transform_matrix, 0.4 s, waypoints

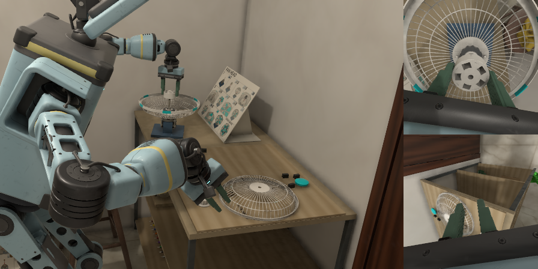R 477 -291 173, 56 22 -80, -72 -33 -60, 23. L 392 634 200, -1 0 -100, -93 36 1, 57. Base. Camera 262 -1235 754, 14 92 -37, 99 -13 7
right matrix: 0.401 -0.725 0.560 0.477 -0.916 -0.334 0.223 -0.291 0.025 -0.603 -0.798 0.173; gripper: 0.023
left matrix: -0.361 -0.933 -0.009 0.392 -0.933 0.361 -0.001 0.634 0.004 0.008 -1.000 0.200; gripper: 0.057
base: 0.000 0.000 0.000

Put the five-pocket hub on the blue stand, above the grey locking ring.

right matrix: 0.401 -0.725 0.560 0.476 -0.916 -0.334 0.223 -0.291 0.025 -0.603 -0.798 0.173
left matrix: -0.361 -0.933 -0.009 0.391 -0.933 0.361 0.000 0.634 0.003 0.008 -1.000 0.194; gripper: 0.047
